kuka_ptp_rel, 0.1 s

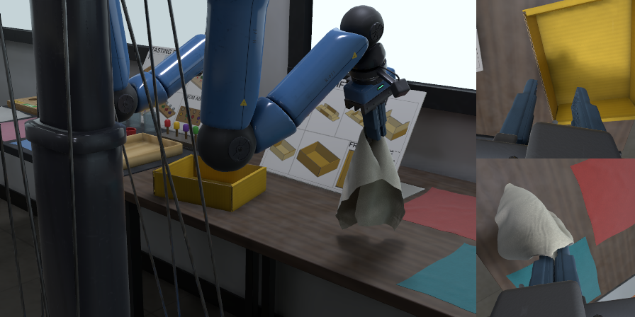R joints 19 -13 143 10 -108 -95, 376 -280 251, 39 3 -92, 91 -17 38, 6. L joints -6 0 119 0 -113 -93, 434 179 176, 10 -1 -100, -98 15 -10, 40. Torso joints 757. Base. Camera -687 -894 553, 70 65 -29, 68 -73 1

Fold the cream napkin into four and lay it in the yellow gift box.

R: PTP_REL {A1 1.46, A2 0.52, A3 -0.51, A4 0.72, A5 -0.53, A6 -4.48}
R: GRIP(0.2)
L: PTP_REL {A1 0.65, A2 -1.57, A3 0.70, A4 0.19, A5 0.91, A6 2.10}
